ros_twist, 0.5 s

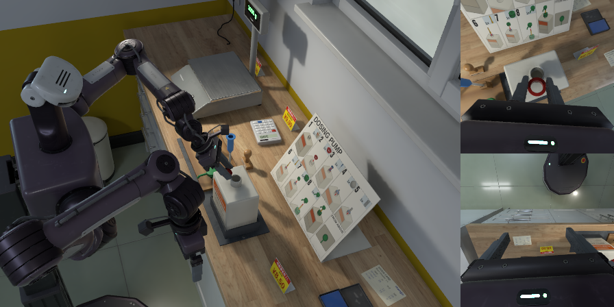R 265 -356 1288, 0 0 -100, 0 100 0, 110. L 523 -19 1145, 51 -28 -81, -47 -88 0, 33. Base. Camera 71 -966 2248, 31 64 -70, 91 -41 3

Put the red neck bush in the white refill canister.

right_twist: {linear: {x: 0.000, y: -0.001, z: 0.000}, angular: {x: 0.00, y: 0.00, z: 0.00}}
right_gripper: {position: 0.110}
left_twist: {linear: {x: 0.040, y: -0.021, z: -0.013}, angular: {x: 0.00, y: 0.00, z: 0.00}}
left_gripper: {position: 0.024}
cmd_vel: {linear: {x: 0.000, y: 0.000}, angular: {z: 0.000}}
